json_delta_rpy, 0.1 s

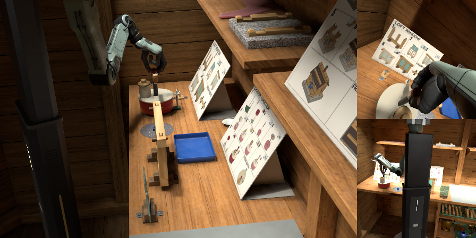R 493 324 220, 1 1 -100, 86 -52 0, 23, tips 20 33 148, 31 71 149, 9 79 151, -14 51 68. Base. Camera -329 -1539 954, 40 80 -44, 88 -47 -4

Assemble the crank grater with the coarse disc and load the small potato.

{"arm": {"position": {"x": 0.4, "y": 0.5, "z": -0.3}, "rotation": {"roll": 0.0, "pitch": -0.2, "yaw": -3.8}, "grip": 0.02}}
